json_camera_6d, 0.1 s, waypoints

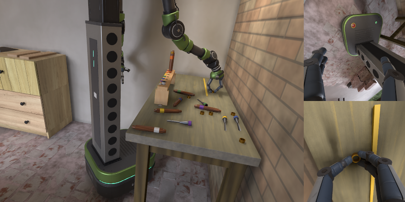R 435 -73 1284, -8 92 39, -97 -15 16, 9, tips 0 -12 143, 12 16 146, -12 12 145. L -270 -156 1556, -4 100 1, 43 3 -90, 126, tips 0 75 145, 12 -74 147, -12 -74 147. Base. Camera 1181, 8 -92 -39
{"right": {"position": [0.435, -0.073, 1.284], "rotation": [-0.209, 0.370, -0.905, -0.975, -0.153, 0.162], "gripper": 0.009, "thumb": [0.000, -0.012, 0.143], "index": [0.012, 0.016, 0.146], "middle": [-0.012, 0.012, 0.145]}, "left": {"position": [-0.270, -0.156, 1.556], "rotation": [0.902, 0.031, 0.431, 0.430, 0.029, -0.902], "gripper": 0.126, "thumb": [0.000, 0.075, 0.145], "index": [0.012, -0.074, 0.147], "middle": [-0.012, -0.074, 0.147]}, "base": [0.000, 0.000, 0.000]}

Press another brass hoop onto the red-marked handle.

{"right": {"position": [0.436, -0.082, 1.280], "rotation": [-0.201, 0.372, -0.906, -0.977, -0.150, 0.154], "gripper": 0.000, "thumb": [0.000, 0.009, 0.132], "index": [0.012, -0.006, 0.137], "middle": [-0.012, -0.005, 0.137]}, "left": {"position": [-0.270, -0.157, 1.556], "rotation": [0.908, 0.030, 0.419, 0.418, 0.031, -0.908], "gripper": 0.126, "thumb": [0.000, 0.075, 0.145], "index": [0.012, -0.074, 0.147], "middle": [-0.012, -0.074, 0.147]}, "base": [0.000, 0.000, 0.000]}
